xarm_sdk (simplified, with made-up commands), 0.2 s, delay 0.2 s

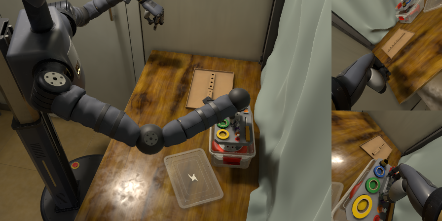R 672 -188 173, 7 -3 -100, 27 96 -1, 33, tips 14 14 124, 14 79 125, 6 45 62, -10 43 56, -22 42 51. L 460 420 222, 0 0 -100, -82 57 0, 0, tips 21 -44 80, 17 -47 124, 6 -43 75, -10 -40 66, -22 -38 60. Base. Camera 319 -1022 1123, 8 69 -72, 99 -16 -4
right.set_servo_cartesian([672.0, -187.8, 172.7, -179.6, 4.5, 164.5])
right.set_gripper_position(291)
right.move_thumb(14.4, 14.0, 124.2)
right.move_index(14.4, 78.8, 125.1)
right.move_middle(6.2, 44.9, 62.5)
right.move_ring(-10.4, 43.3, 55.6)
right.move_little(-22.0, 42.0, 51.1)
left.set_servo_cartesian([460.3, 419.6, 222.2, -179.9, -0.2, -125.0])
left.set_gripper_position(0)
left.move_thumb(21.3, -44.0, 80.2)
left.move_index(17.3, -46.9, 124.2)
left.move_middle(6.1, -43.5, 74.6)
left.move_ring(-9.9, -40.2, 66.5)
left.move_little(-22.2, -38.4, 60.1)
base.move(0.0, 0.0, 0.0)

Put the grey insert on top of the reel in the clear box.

right.set_servo_cartesian([670.8, -188.7, 154.2, -179.5, 3.8, 164.4])
right.set_gripper_position(156)
right.move_thumb(16.1, 37.4, 120.1)
right.move_index(17.2, 54.8, 120.2)
right.move_ring(-10.6, 43.7, 55.3)
right.move_little(-21.6, 42.0, 51.3)
left.set_servo_cartesian([459.9, 419.7, 222.4, -179.9, -0.1, -125.0])
left.move_thumb(21.4, -44.6, 80.3)
left.move_index(17.0, -48.1, 124.6)
left.move_middle(6.1, -43.2, 74.4)
left.move_ring(-10.0, -40.2, 66.8)
left.move_little(-22.2, -38.4, 60.0)
base.move(0.1, 0.0, 0.0)
